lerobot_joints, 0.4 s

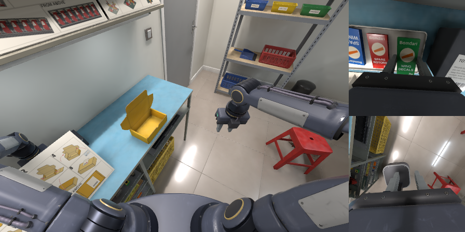R joints 46 14 63 110 -37 69 31, 400 -219 263, 9 0 -100, 0 -100 0, 40. L joints 65 39 11 75 -23 51 17, 327 648 48, 1 0 -100, 88 -47 0, 51. Torso joints 587. Base. Head 0 49. Camera 51 2 748, 66 0 -75, 0 -100 0
{"right_j1.pos": 45.5, "right_j2.pos": 14.5, "right_j3.pos": 63.1, "right_j4.pos": 109.8, "right_j5.pos": -36.5, "right_j6.pos": 68.8, "right_j7.pos": 31.3, "right_grip.pos": 36, "left_j1.pos": 64.8, "left_j2.pos": 39.3, "left_j3.pos": 11.2, "left_j4.pos": 74.8, "left_j5.pos": -22.8, "left_j6.pos": 50.9, "left_j7.pos": 16.6, "left_grip.pos": 46, "t1.pos": 587.0, "forward.pos": 0.0, "left.pos": 0.0, "turn_left.pos": 0.0, "pan.pos": -0.1, "tilt.pos": 48.7}

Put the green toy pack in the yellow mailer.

{"right_j1.pos": 45.4, "right_j2.pos": 14.5, "right_j3.pos": 63.1, "right_j4.pos": 109.6, "right_j5.pos": -36.5, "right_j6.pos": 68.9, "right_j7.pos": 31.3, "right_grip.pos": 36, "left_j1.pos": 58.9, "left_j2.pos": 33.4, "left_j3.pos": 13.2, "left_j4.pos": 72.7, "left_j5.pos": -23.2, "left_j6.pos": 60.7, "left_j7.pos": 21.9, "left_grip.pos": 43, "t1.pos": 586.1, "forward.pos": 0.0, "left.pos": 0.0, "turn_left.pos": 0.0, "pan.pos": -0.2, "tilt.pos": 48.7}
